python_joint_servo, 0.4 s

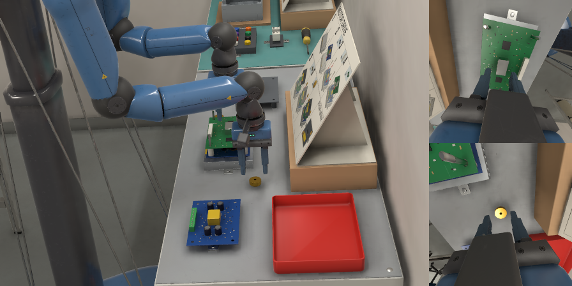R joints -23 4 84 0 -89 -69, 430 -67 52, 0 0 -100, 100 4 0, 44. L joints -19 -10 109 0 -99 -68, 357 120 108, 0 1 -100, -100 -4 0, 42. Torso joints 816. Base. Camera 568 -1592 987, -13 86 -49, 99 10 -9
right.servo_j([-0.399, 0.077, 1.467, 0.005, -1.546, -1.212])
right.gripper.move(0.044)
left.servo_j([-0.337, -0.173, 1.908, -0.007, -1.736, -1.194])
left.gripper.move(0.042)
torso.move(0.816)
base.move(0.000, 0.000, 0.000)

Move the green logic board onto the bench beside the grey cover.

left.servo_j([-0.368, -0.169, 1.816, -0.001, -1.645, -1.162])
